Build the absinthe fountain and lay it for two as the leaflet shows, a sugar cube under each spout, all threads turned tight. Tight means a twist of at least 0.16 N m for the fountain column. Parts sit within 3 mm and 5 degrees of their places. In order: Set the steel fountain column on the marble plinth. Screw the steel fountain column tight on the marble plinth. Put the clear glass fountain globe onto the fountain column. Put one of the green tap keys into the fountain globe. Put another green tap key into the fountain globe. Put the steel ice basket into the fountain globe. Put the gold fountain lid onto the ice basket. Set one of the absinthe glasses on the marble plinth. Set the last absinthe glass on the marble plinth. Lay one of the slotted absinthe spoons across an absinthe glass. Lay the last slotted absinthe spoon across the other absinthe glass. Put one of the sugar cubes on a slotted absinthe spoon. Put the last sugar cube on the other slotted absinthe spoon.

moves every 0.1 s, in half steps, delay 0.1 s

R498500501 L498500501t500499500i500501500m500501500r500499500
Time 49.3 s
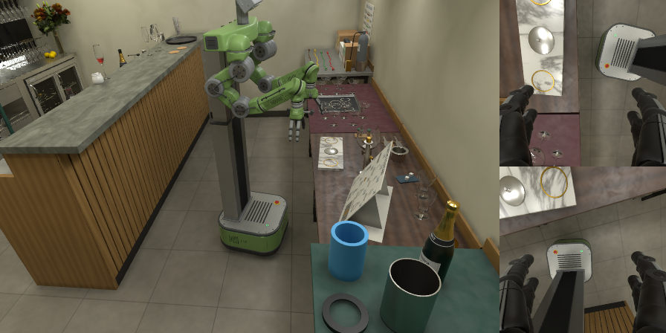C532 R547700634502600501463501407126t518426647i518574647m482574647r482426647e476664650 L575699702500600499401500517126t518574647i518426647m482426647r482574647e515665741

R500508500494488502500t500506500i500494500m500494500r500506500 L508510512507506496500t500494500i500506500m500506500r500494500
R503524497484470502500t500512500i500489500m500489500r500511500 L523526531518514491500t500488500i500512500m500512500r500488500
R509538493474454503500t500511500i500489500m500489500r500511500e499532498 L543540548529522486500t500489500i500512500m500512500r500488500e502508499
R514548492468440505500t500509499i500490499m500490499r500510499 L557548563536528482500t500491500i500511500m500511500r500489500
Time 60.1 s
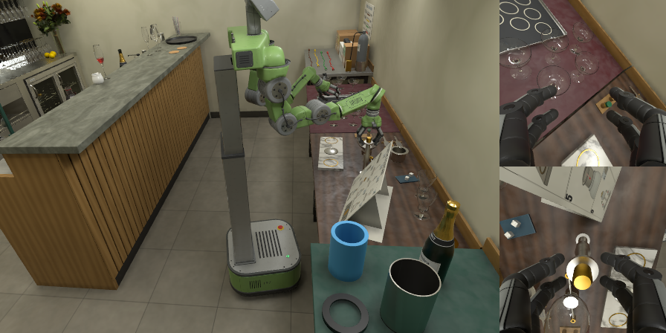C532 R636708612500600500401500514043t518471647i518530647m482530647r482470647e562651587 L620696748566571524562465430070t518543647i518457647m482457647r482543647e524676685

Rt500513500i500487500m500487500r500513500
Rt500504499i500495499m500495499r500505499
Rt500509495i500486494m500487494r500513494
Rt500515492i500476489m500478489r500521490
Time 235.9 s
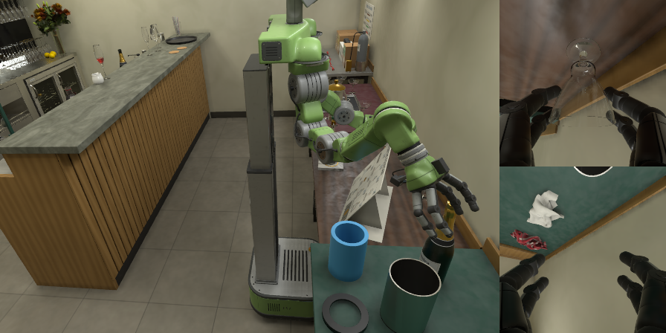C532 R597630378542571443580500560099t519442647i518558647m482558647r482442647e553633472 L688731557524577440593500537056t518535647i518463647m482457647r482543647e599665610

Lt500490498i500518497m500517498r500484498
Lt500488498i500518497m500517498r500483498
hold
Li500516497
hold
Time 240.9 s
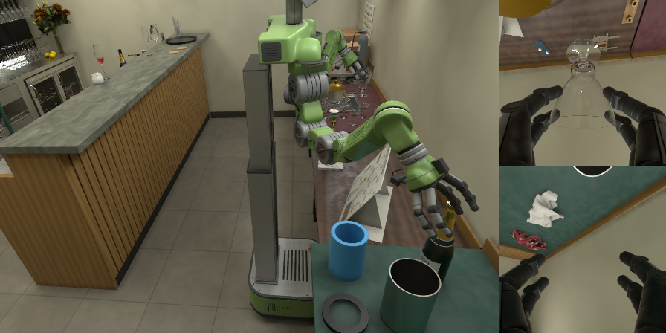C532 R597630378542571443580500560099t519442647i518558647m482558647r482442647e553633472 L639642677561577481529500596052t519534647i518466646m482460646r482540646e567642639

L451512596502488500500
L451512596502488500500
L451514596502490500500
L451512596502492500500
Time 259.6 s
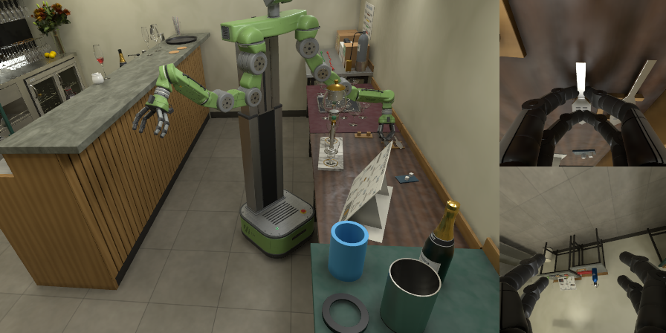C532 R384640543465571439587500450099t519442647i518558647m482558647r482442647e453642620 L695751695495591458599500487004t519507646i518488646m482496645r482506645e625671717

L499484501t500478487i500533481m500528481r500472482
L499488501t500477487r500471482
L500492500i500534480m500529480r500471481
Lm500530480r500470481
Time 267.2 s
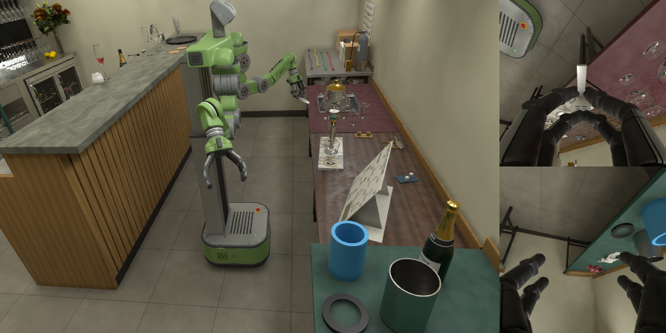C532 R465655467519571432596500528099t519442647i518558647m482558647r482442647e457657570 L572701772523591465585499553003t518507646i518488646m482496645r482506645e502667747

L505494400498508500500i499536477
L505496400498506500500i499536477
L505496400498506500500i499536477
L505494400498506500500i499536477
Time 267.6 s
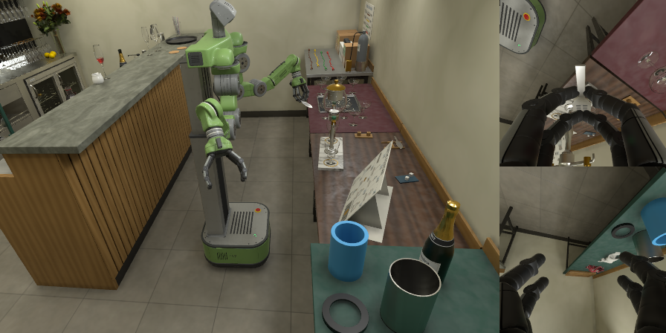C532 R465655467519571432596500528099t519442647i518558647m482558647r482442647e457657570 L573700750521591463587499549003t519507646i518488646m482496645r482506645e498669736

L505494398i499536477
Re500498500 L503496398498504500500i499536477e489516468
L501498400
L499498400
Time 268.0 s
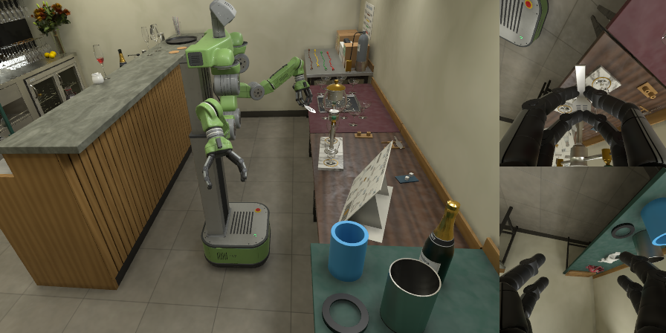C532 R465655467519571432596500528099t519442647i518558647m482558647r482442647e457657570 L574699728520591463589499546003t519507646i518488646m482496645r482506645e495671728

L497500400
L495502400496496500500
L493506400496492500500
L491508400498488500500
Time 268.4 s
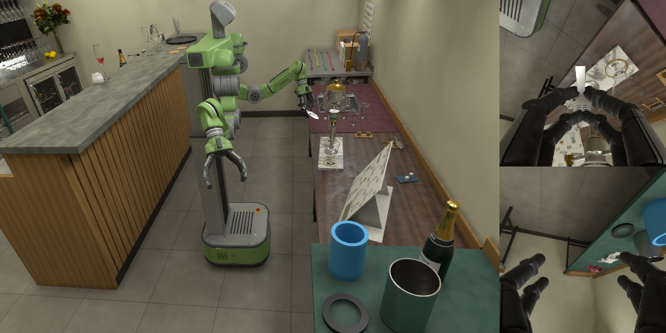C532 R465655467519571432596500528099t519442647i518558647m482558647r482442647e457657570 L574699706520590462589500547003t519507646i518488646m482496645r482506645e492674723

L491510402498480498500
L495514402498474498500
L499516400498468500500
L505516400498462500500
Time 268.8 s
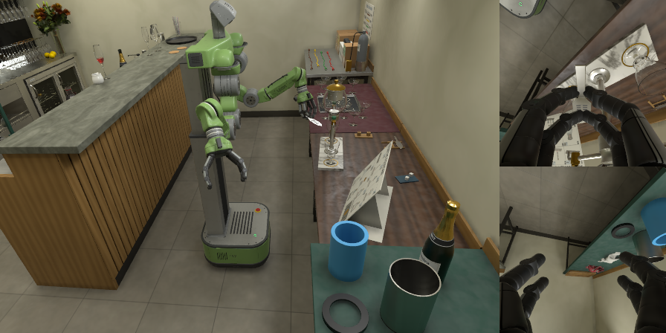C532 R465655467519571432596500528099t519442647i518558647m482558647r482442647e457657571 L573701684525590465581500559003t519507646i518488646m482496645r482506645e489677718

L509520402498456500500
L511520402500452498500
L513518408500452498500
L515518416498454498500
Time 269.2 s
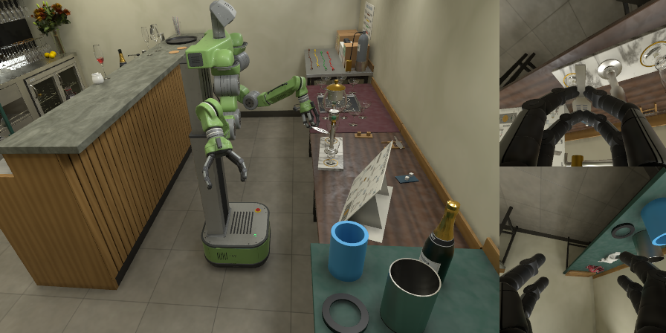C532 R465655467519571432596500528099t519442647i518558647m482558647r482442647e457657571 L576706662535590475559500581003t519507646i518488646m482496645r482506645e491679711

L514516430498458500500
L512512444498466500500
L509508462498474498500
L505504476500482498500
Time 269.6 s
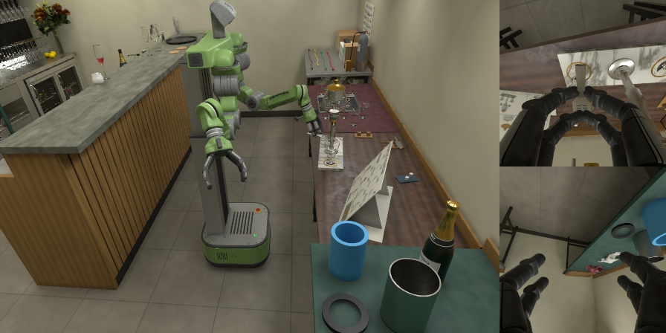C532 R465655467519571432596500528099t519442647i518558647m482558647r482442647e457657571 L579709646541590486532500595003t519507646i518488646m482496645r482506645e496677701

L502502486500490500500
L500500494
L498500498498498500500
hold
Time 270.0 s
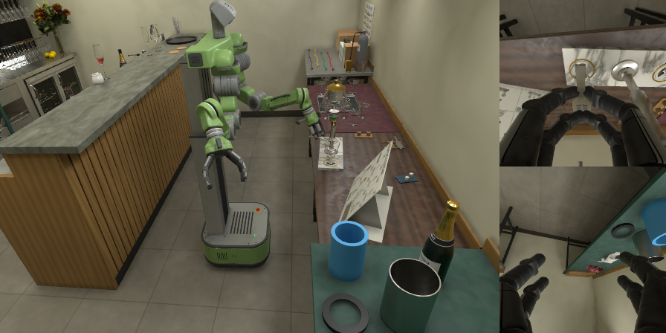C532 R465655467519571432596500528099t519442647i518558647m482558647r482442647e457657571 L580710642542590490523500597003t519507646i518488646m482496645r482506645e498676698

hold
hold
hold
hold
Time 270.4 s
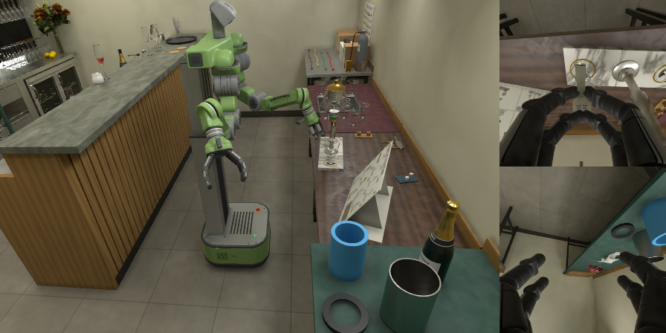C532 R465655467519571432596500528099t519442647i518558647m482558647r482442647e457657571 L580710642542590490523500597003t519507646i518488646m482496645r482506645e498676698

L498498504
hold
L498498504
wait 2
L508500500500502498500
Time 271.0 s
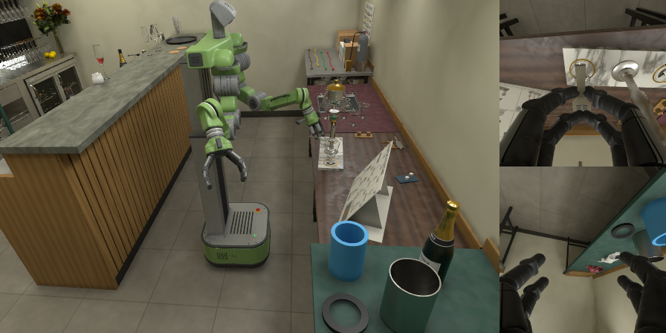C532 R465655467519571432596500528099t519442647i518558647m482558647r482442647e457657571 L580710642542590490523500597003t519507646i518488646m482496645r482506645e498676698

L518500497500504498500
L524502497500504498500
L522502497500504498500
L512510502
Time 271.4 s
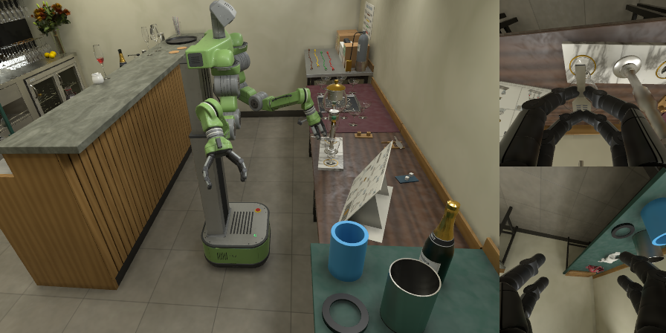C532 R465655467519571432596500528099t519442647i518558647m482558647r482442647e457657571 L583711641543590489525500597003t519507646i518488646m482496645r482506645e500675697

L504516502498502500500
L498520502
L496516502
L498512502
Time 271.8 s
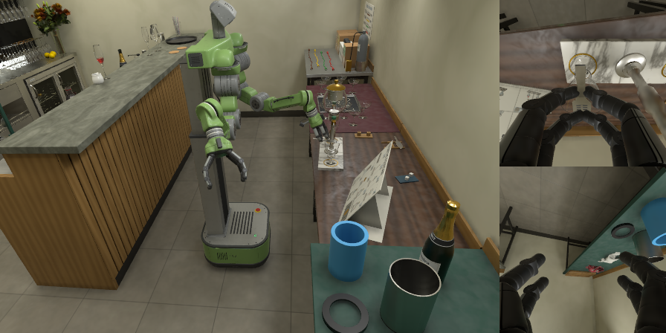C532 R465655467519571432596500528099t519442647i518558647m482558647r482442647e457657571 L585714641543590488526500596003t519507646i518488646m482496645r482506645e501676697

L498510502
L498508502
L498506502
hold
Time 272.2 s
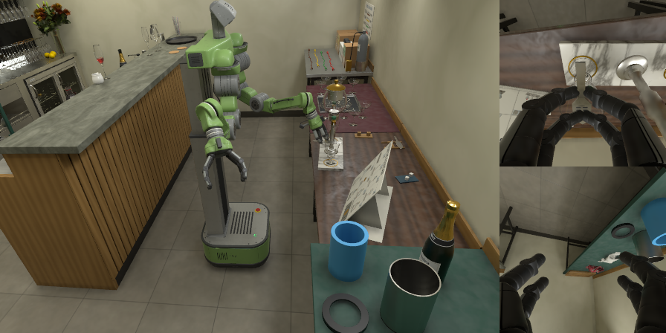C532 R465655467519571432596500528099t519442647i518558647m482558647r482442647e457657571 L585717641543590488526500596003t519507646i518488646m482496645r482506645e500677697

L498500502
hold
Lt499481490i501529484m500525485r500475485
Lt500493497i500511496m500509496r500491496
Lt500501500i500499500m500499500r500501500
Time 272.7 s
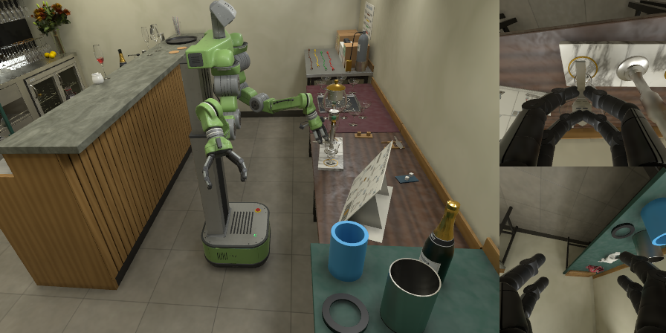C532 R465655467519571432596500528099t519442647i518558647m482558647r482442647e457657571 L585717641543590488526500596003t519507646i518488646m482496645r482506645e500678697

Li500499500r500501500
Lt500501500i500499500m500499500r500501500
Lt500502499i500499499m500499499r500502499
Lt500506500i500495500m500493500r500505500
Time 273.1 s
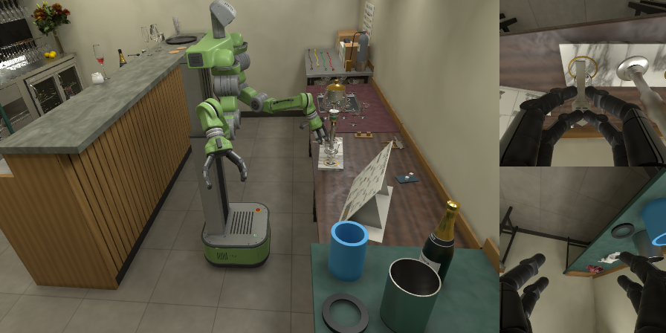C532 R465655467519571432596500528099t519442647i518558647m482558647r482442647e457657571 L585717641543590488526500596008t519510647i518485647m482493646r482508646e500678697

Lt500511499i500490499m500488500r500510500
Lt500508500i500493500m500488501r500510501
Li500497500
Li500502501
